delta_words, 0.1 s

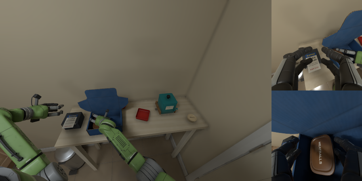R -284 667 461, -49 58 65, 82 57 11, 96, tips 18 -56 147, 18 56 146, -18 56 146, -18 -56 147. L -482 476 402, 16 64 75, 98 0 -21, 24, tips 18 20 146, 18 -20 146, -18 -19 146, -18 20 146. Base. Camera 738, 0 64 77, 100 0 0

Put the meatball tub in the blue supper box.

R right 8 up 11 away 1 tipright 2 open 1t500500500i500500500m500499500r500500500 L open 1t500500500i500501500m500500500r500500500 B500500500
